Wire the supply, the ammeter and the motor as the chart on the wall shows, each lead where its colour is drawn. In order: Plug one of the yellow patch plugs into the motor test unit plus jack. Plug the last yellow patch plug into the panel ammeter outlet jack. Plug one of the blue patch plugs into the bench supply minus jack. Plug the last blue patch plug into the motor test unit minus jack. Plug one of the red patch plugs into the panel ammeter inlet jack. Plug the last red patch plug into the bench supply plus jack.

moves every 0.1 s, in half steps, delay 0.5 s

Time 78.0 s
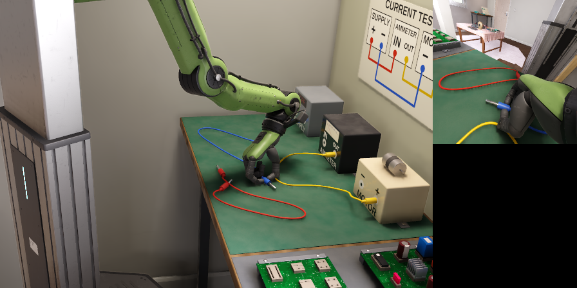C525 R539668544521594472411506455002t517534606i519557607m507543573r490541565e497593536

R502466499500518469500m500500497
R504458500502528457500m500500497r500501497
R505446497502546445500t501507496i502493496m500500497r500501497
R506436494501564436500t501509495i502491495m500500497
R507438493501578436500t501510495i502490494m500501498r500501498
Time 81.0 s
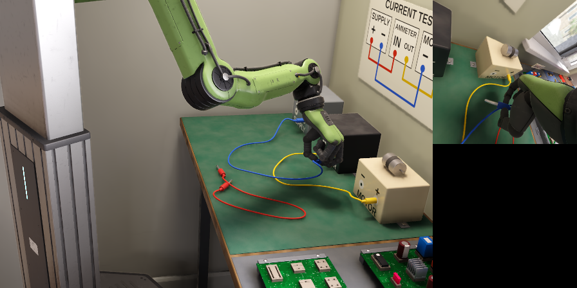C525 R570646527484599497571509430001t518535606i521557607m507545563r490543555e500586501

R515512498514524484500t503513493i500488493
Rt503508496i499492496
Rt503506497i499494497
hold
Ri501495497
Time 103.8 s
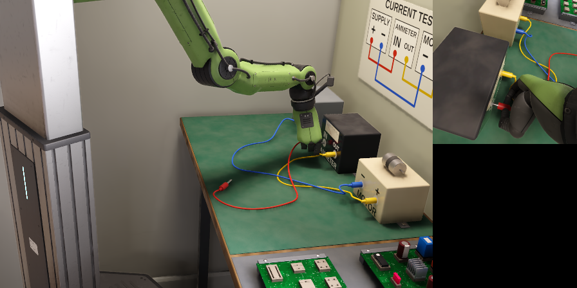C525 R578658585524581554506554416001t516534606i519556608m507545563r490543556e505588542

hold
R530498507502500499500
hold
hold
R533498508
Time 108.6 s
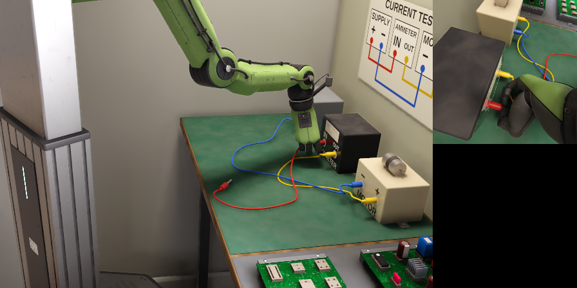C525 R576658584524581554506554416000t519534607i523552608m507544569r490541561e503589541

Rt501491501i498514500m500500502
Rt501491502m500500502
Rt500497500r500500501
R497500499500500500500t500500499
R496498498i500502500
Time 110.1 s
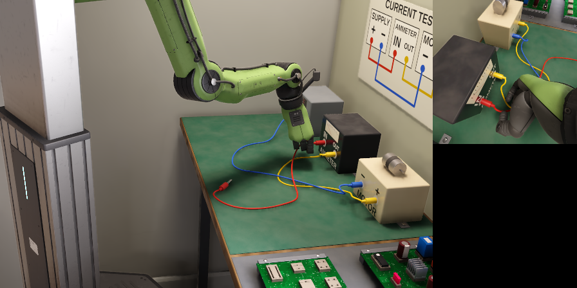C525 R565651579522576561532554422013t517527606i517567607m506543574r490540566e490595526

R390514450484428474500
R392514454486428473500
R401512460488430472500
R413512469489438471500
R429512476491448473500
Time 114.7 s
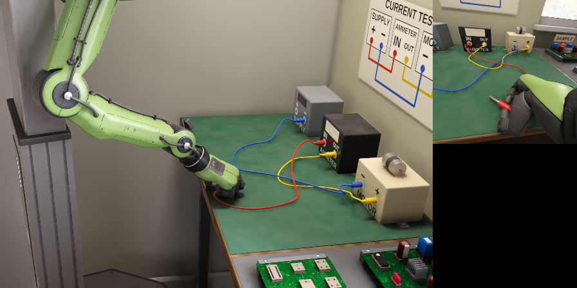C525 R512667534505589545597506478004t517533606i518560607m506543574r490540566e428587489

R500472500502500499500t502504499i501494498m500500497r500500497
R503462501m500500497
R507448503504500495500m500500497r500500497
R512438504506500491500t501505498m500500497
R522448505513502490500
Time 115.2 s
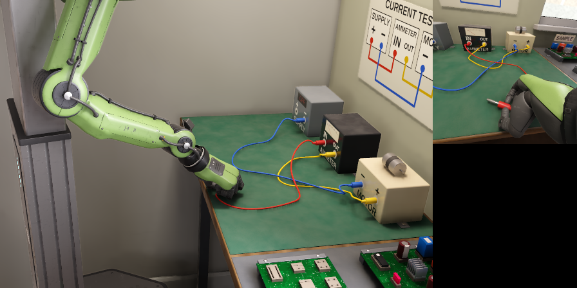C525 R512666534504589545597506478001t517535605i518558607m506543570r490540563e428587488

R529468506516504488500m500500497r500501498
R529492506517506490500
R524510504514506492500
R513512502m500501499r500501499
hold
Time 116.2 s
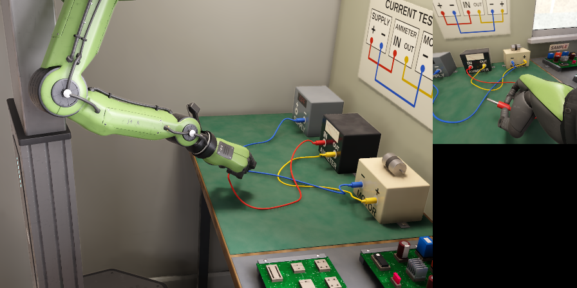C525 R520653536516580557597499475002t518534606i518558607m506544563r490542557e429585483

B500500527
R501500502 B500500537
B500500546
B500500555
R499500503 B500500563
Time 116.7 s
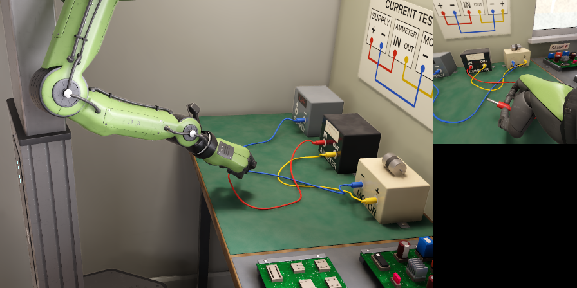C525 R520653538515580557597499476002t518534606i518558607m506544563r490542556e430585483

B500500569
B500500573
B500500577
B500500580
R500500500502500499500 B500500581
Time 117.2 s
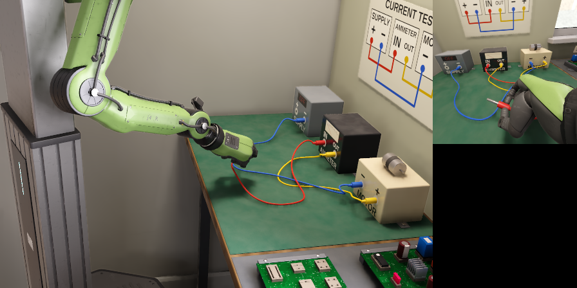C525 R521653555504580559600499494002t518534606i518558607m506544563r490542556e442585485

B500500581
B500500579
B500500575
B500500570
B500500563
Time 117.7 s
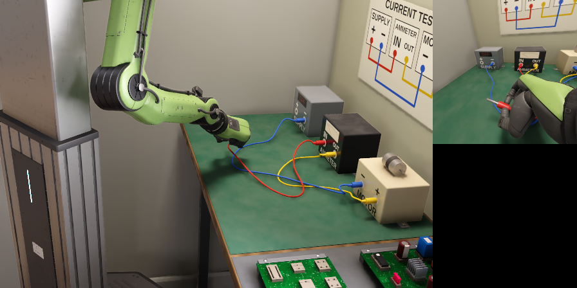C525 R514653586486580558597498526002t518534606i518558607m506544563r490542556e460585493

B500500556
B500500548
B500500538
Rt500504499i501493496m500501500r500501499 B500500528
B500500517
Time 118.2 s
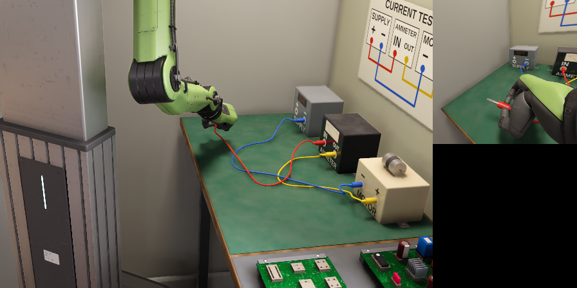C525 R503653606472580553588498548002t518534606i518558607m506544563r490542556e474585505

R501500497 B500500507
hold
hold
hold
hold
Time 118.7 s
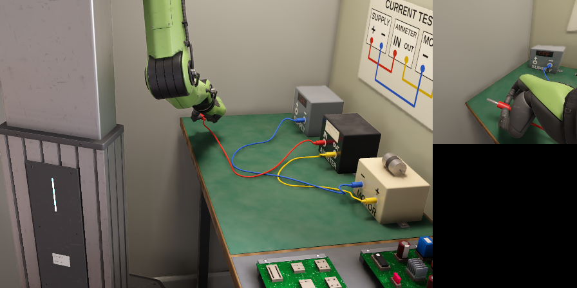C525 R496653616466580549580498559002t517534606i518558607m506545563r490543556e480585512

R515494509496514512500
R530486519491530524500
R547484527488544533500
R558488530485558537500t502506498
R571490536485570540500t502508497i502492495
R582490541487580536500t502509496i502491494
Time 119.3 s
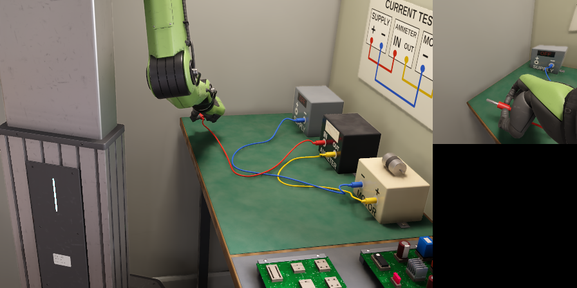C525 R496653616465580549581499559003t517534606i518557607m506545563r490543555e481585512

R594488543489586532500t502511495i502489493
R600488544493590527500t502512494i502488492
R604492544495592522500t503513493i503487491
R604498544495592519500t503513494
R596516538496588516500t503514494i501485491
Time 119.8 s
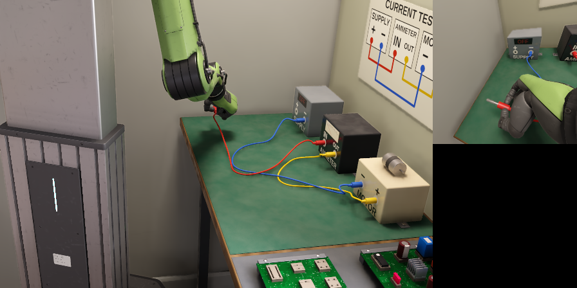C525 R511650624467574558594533511002t517534606i519557607m506545563r490543555e491589525

R585532532498580515500
R568536524497564511500
R554532516498548508500
R544526511498532504500
R536516509499522503500
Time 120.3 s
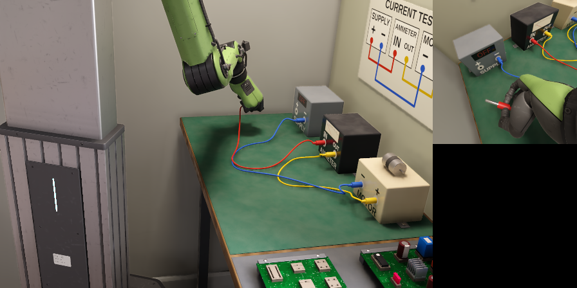C525 R541649637508574567556552436001t517535606i519557607m506545563r490543555e500593552

R521506504498512501500
Rt502510496i502489493
Rt502506498i501493495m500500499
hold
R503500501
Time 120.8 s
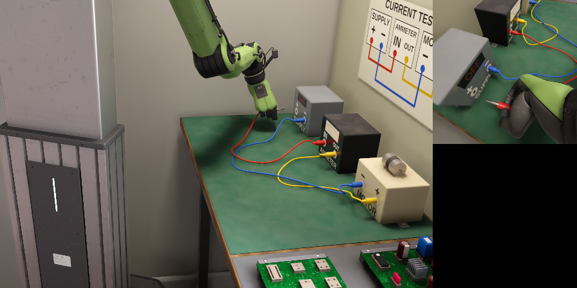C525 R555657642528576558523554419001t517535606i518557608m506545563r490543555e504590572

R515502505494504501500
R529502508490508504500
R529500508492506502500
R522500505496502500500
R517498501
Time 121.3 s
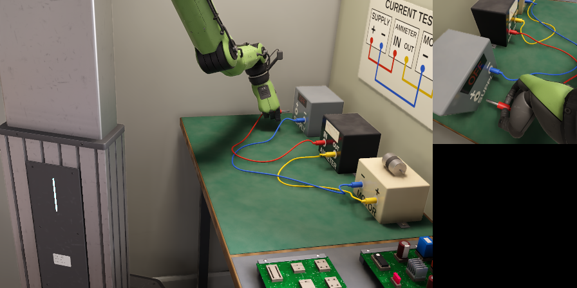C525 R557658642530577557520553418002t517534606i518557607m506545562r490543555e505589573

R514498501
hold
R503500501498500501500
hold
hold
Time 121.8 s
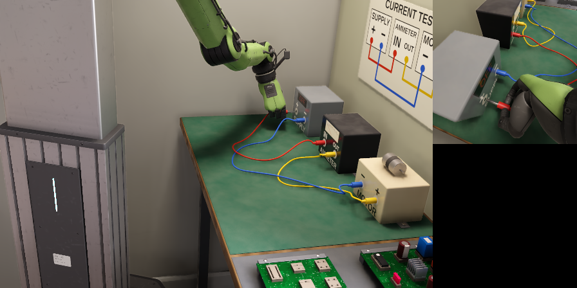C525 R563658644530580552516549414002t517534606i518557607m506545562r490543555e508586581

hold
hold
R511500503t502508497i502492495m500500501
R521500504i502491495
R519500505500500500500t503510496i502490494
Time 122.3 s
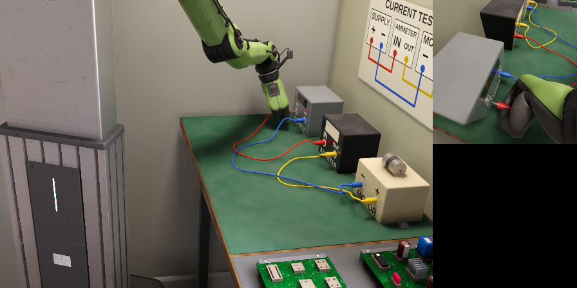C525 R564658644530580551516549414002t517534606i518557607m506545562r490543555e509585582

R514498503500500500500t503512495i502488493
R509500504t504514494i503487492
R508500502t504515492i503485490
R511498503t505517491i504484489
R514498503t505519490i504482488
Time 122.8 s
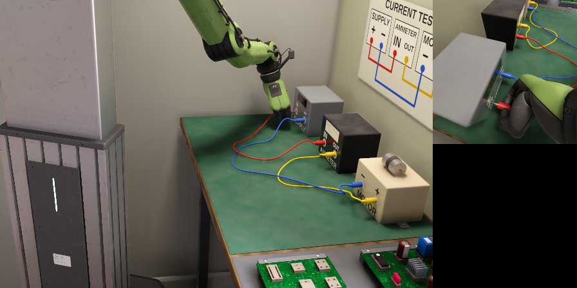C525 R567658644530581551516548414002t516534606i519557607m506545563r490543555e510584584

R519500505
R525500506500500500500
R530498507
R533498508t505519489i504483489
R527500507
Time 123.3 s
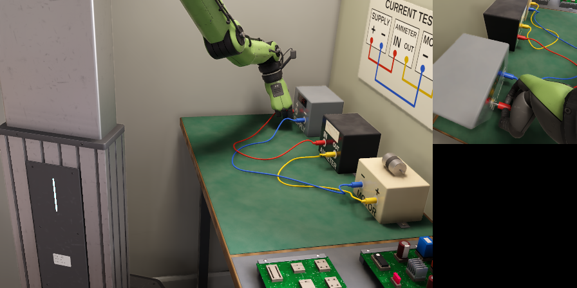C525 R567658644530581550516548414001t516535606i519557607m506545563r490543555e510583585

hold
hold
R511500503
R505500501
R503500501
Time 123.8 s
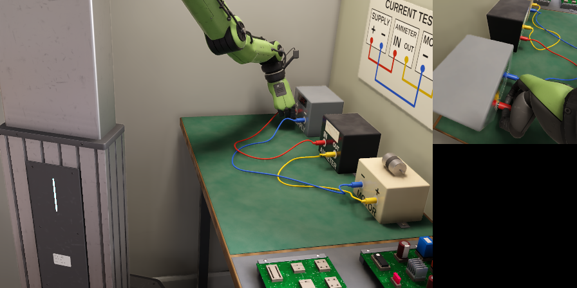C525 R570658645530581550516547413001t515535605i518557607m506545563r490543555e512581588

R500500500t503515492i503486491
Rt501505498i501495498
R504500500t500499500i500501500
R504502502t500498500i500502500
R504502502t500497500i500503500
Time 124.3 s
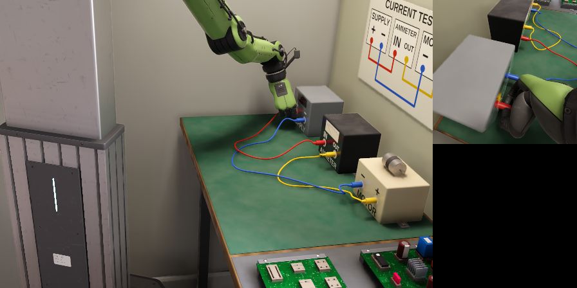C525 R570658645530581550516548413001t516535606i518557608m506545563r490543555e512581587

Rt500496500i499504500
Rt501493500i499508500m500499505r500498504
Rt501493500i499506500m500498507r500497506
Rt502498500m500498508r500498508
R497500502m500500506
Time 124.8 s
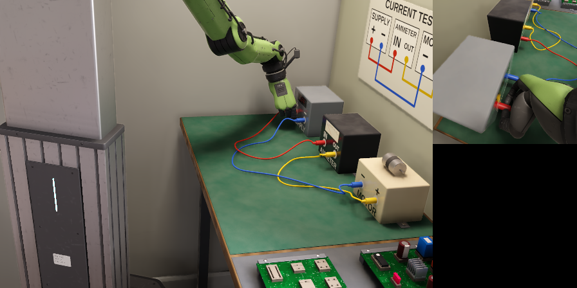C525 R570658645530581550516548414005t515532606i518559608m506545563r490543555e512581587

R497500502r500500504
Rm500500502
hold
Rm500500501r500500501
hold
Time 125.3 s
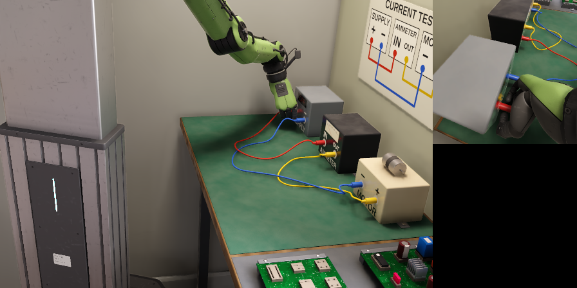C525 R570658645530581550516548414013t517526606i517566608m506543572r490540563e512581588

R498496497
R494490494502498496500
R485480491504498495500
R473472486503498493500
R456462485504496495500
R438452486505494497500
R432444488505492497500
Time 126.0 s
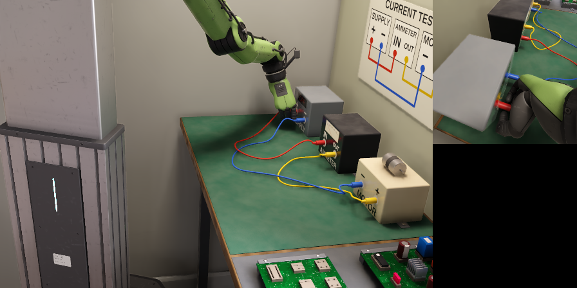C525 R570657645531580551517548414013t517527606i517567608m506543574r490540566e511582585

R437440489505490497500
R452438494503486498500
R471440502501480495500
R485454507501482495500
hold
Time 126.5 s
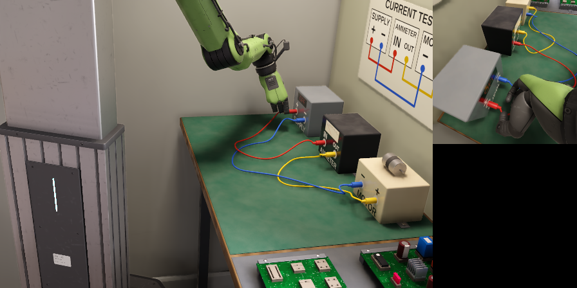C525 R559647641532577555522550416013t517527606i517567608m506543574r490540566e507589569

R498496501
hold
hold
hold
R501500502
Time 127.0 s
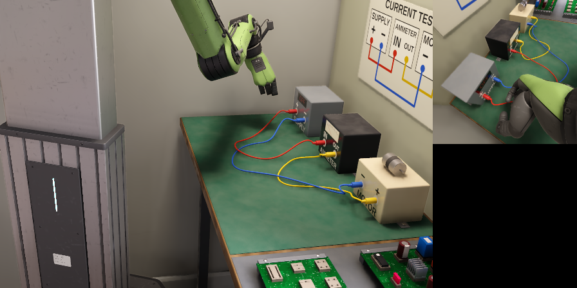C525 R549633641527575561534551421013t517527606i517567608m506543574r490540566e506590563

hold
R501500502
hold
hold
hold
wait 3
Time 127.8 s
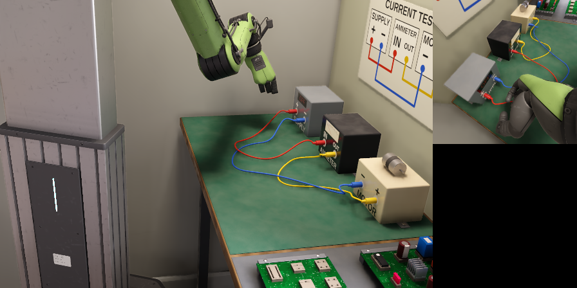C525 R550633641527575561534551421013t517527606i517567608m506543574r490540566e506590563

hold
hold
hold
hold
hold
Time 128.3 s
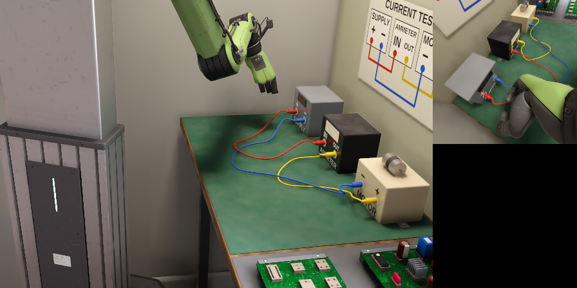C525 R550633641527575561534551421013t517527606i517567608m506543574r490540566e506590563

done
